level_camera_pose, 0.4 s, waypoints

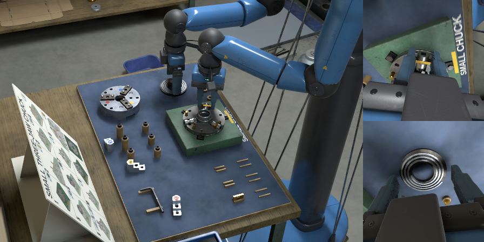R 19 1205 1563, 0 100 0, -18 0 98, 94. L 119 1173 1414, 0 100 0, 99 0 -16, 29. Base. Camera 1250, 2 66 75, 100 -4 0
R505801641500600500482500598094 L530793604500600500599500484029 B500500500

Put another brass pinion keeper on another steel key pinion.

L530793604500600500599500484044
